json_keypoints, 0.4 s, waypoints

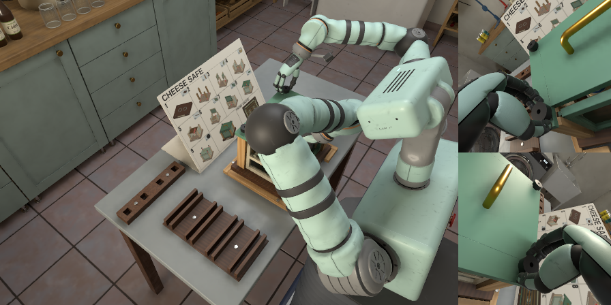R 520 -258 211, 0 -1 -100, 39 92 -1, 24, tips 13 21 104, 19 58 105, 5 57 105. L 351 -25 212, 0 0 -100, -94 -35 0, 24, tips 13 -21 104, 20 -58 105, 5 -59 105. Base. Camera 127 564 917, 40 -52 -76, -79 -61 0
{"right": {"points": [520.4, -257.3, 330.8, 511.2, -278.3, 211.0, 528.3, -237.9, 210.6], "thumb": [12.9, 20.7, 104.3], "index": [19.3, 57.8, 105.1], "middle": [4.8, 56.5, 105.4]}, "left": {"points": [350.6, -24.9, 332.3, 330.0, -32.4, 212.3, 371.2, -17.0, 212.3], "thumb": [12.9, -21.5, 104.2], "index": [20.5, -57.6, 105.3], "middle": [5.3, -58.6, 105.2]}, "base": [0.0, 0.0, 0.000]}

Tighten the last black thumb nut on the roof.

{"right": {"points": [522.2, -258.8, 329.7, 535.1, -283.6, 209.8, 508.6, -235.5, 209.6], "thumb": [13.4, 16.1, 104.3], "index": [19.3, 62.8, 105.1], "middle": [4.8, 63.9, 105.5]}, "left": {"points": [352.5, -27.1, 331.5, 344.5, -52.1, 211.3, 360.0, -0.7, 211.6], "thumb": [11.9, -16.5, 104.2], "index": [19.6, -62.7, 105.3], "middle": [5.4, -62.6, 105.1]}}
